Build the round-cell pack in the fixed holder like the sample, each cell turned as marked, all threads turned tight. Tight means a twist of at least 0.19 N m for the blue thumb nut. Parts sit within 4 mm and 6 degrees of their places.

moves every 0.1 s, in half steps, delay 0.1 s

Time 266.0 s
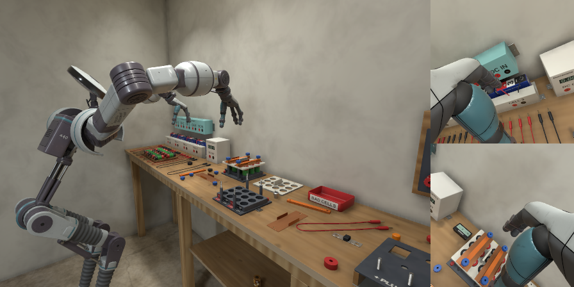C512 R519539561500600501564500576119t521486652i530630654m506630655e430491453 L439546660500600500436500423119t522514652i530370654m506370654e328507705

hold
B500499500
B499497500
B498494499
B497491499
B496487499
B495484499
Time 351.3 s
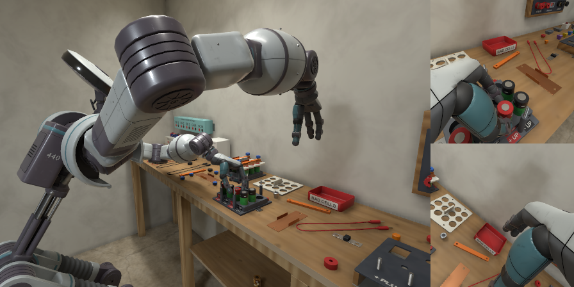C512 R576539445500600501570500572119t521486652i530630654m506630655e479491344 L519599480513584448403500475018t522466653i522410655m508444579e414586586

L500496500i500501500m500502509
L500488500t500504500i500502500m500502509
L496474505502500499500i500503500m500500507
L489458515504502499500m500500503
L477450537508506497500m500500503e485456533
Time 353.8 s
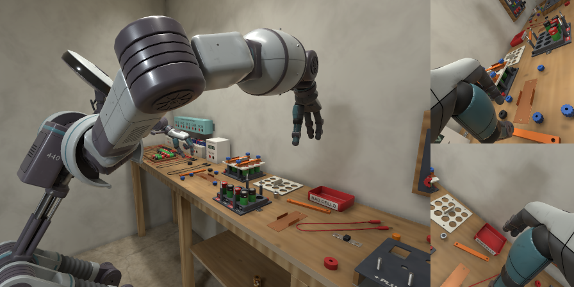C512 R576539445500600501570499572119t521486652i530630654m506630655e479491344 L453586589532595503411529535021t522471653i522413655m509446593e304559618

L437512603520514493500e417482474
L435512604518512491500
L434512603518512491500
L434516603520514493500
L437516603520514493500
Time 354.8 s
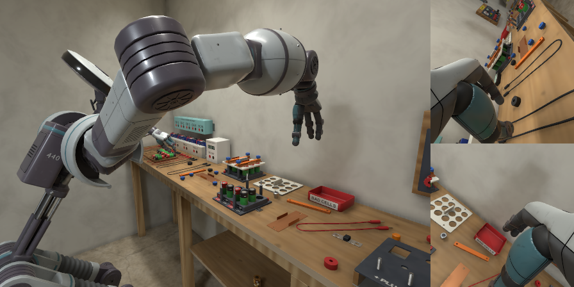C512 R576539445500600501570499572119t521486652i530630654m506630655e479491344 L418593645550583523428525565021t522471653i522413655m509446593e275555605

L437518603521512492500
L437518603520512493500e500502500
L435518604520512493500e504504502
L435516604520512493500e513510508
L437518603517512493500e520516510
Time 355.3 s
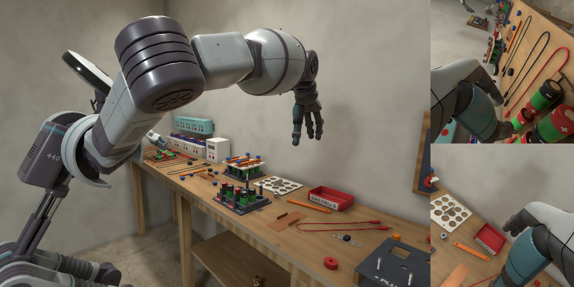C512 R576539445500600501570499572119t521486652i530630654m506630655e479491344 L401596674560574531439518577021t522471653i522413655m509446593e275557605

L438518605512508496500e532518516
L438520605509504498500e544522522
L441518603e552522524
L443518599e561518529
L454514583
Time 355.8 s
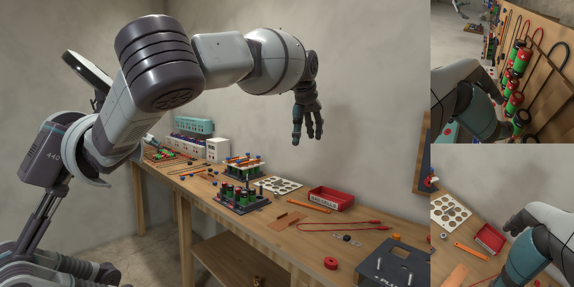C512 R576539445500600501570500572119t521486652i530630654m506630655e479491344 L384601702565569532443516581021t522471653i522413655m509446593e287562611

L470510557
L485504533
L495502514
hold
L500500500
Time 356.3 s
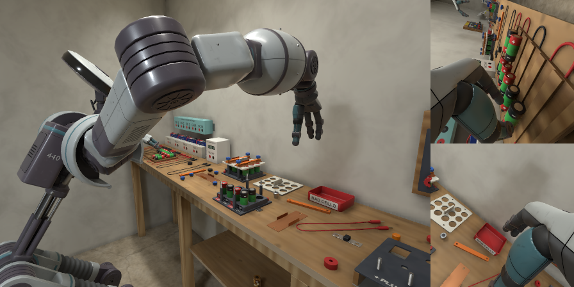C512 R576539445500600501570500572119t521486652i530630654m506630655e479491344 L379602710564570533443515580021t522471653i522413655m509446593e294564614

L500500500501500502500
L500504500
L500510500502502503500
L500520500504504502500
L502528499504506502500
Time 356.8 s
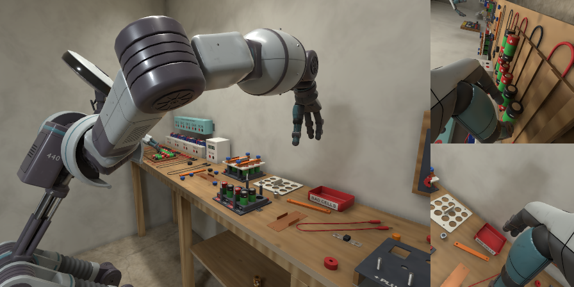C512 R576539445500600501570500572119t521486652i530630654m506630655e479491344 L379604710563570533443513581021t522471653i522413655m509446593e294564614

L500528500502504503500
L500520500
L500512500t499497500i500503500
L500508500t499496500i500501500
L500506500t500496500
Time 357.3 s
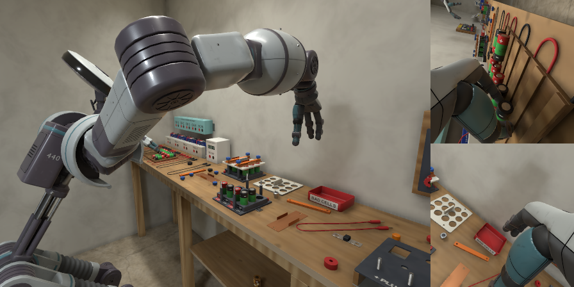C512 R576539445500600501570500572119t521486652i530630654m506630655e479491344 L379609710563571533445511583020t521470653i522413655m509446593e296566614

Lt500496500
Lt501498499i501504499
Lt501491498i502512498m500500498
Lt502483495i503520495m500501496
Lt503476493i504525493
Lt503475493m500500496
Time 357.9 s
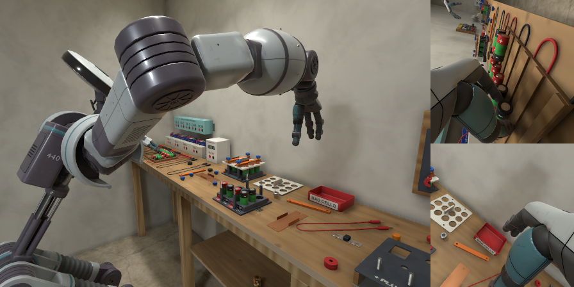C512 R576539445500600501570500572119t521486652i530630654m506630655e479491344 L379609710563571533445511583017t521468653i523415654m509446589e296566614

Lm500500496
Lm500500496
Lm500500496
Lm500500496
Lm500500496
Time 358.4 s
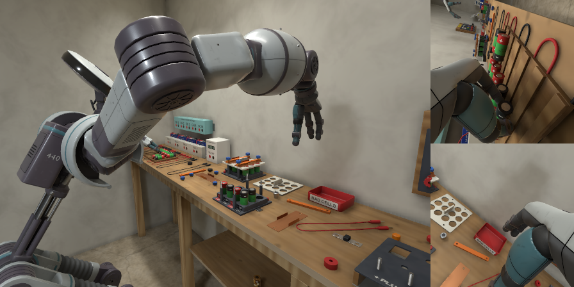C512 R576539445500600501570500572119t521486652i530630654m506630655e479491344 L379609710563571533445511583017t522468653i523415654m509446583e296566614

Lm500500497
Lm500499497
hold
L500504500m500498498
L502496499m500499499
L505484494
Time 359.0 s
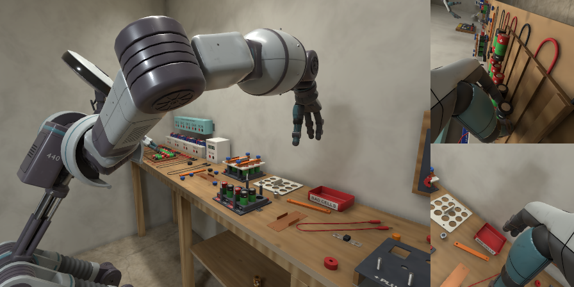C512 R576539445500600501570500572119t521486652i530630654m506630655e479491344 L379608710563571533445511583018t522468653i523415654m509444579e296566614

L515462477t501474492i503521494e474482492
L528442457i503521494e458472486
L540436433e447472482
L555442415t502479494e449478481
L565452403497502502500i504522493e458480484
